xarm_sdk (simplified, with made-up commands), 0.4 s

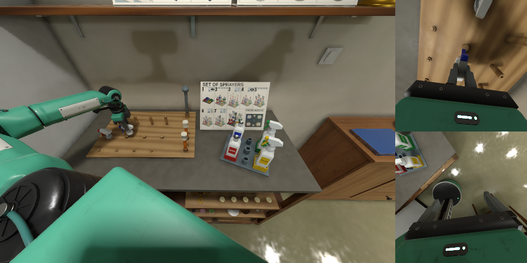R 451 -365 1294, 0 0 -100, 0 -100 0, 110. L 404 662 958, 0 0 -100, 79 61 0, 16. Base. Head 29 46. Camera 123 41 1488, 61 34 -72, 49 -87 0
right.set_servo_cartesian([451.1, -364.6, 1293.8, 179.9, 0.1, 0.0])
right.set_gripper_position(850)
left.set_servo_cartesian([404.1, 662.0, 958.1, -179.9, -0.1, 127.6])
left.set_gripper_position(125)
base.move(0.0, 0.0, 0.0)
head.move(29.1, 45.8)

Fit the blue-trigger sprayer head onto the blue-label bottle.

right.set_servo_cartesian([451.5, -365.2, 1293.4, 180.1, 0.2, 0.0])
left.set_servo_cartesian([446.7, 575.6, 1007.1, -179.9, -0.3, 152.1])
left.set_gripper_position(0)
base.move(0.1, 0.0, 0.0)
